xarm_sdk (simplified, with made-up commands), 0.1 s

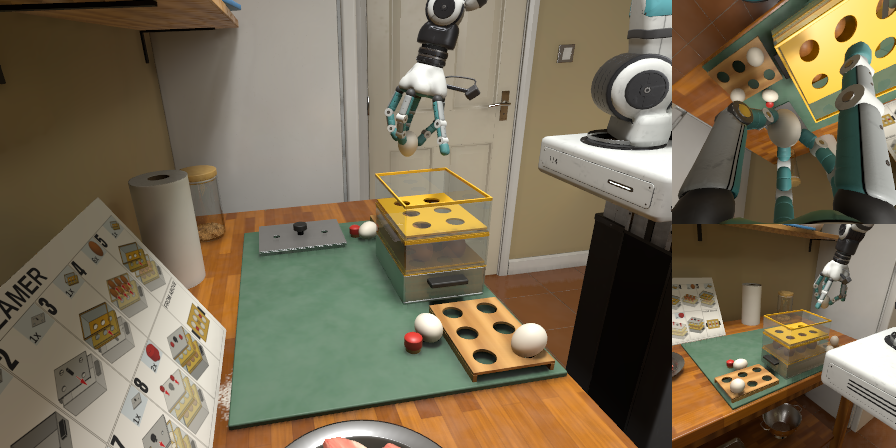R 451 -138 267, 26 -3 -97, 96 11 25, 35, tips 0 -25 146, 98 -32 141, 16 21 147, -15 21 146, -89 -29 145. Base. Camera 751 756 459, -14 -91 -38, -99 16 -4
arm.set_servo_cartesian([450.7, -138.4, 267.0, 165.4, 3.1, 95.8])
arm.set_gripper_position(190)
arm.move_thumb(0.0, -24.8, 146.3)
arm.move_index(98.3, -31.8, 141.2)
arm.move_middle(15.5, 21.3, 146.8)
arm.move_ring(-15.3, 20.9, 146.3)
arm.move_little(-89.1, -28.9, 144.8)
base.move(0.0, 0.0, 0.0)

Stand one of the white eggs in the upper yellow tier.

arm.set_servo_cartesian([466.6, -90.7, 262.5, 165.3, 2.6, 92.3])
arm.set_gripper_position(111)
arm.move_thumb(0.0, -14.1, 141.5)
arm.move_index(99.5, -32.2, 140.6)
arm.move_middle(8.9, 12.4, 142.1)
arm.move_ring(-9.2, 13.0, 142.4)
arm.move_little(-89.2, -29.0, 144.7)
base.move(-0.2, -0.3, 0.0)
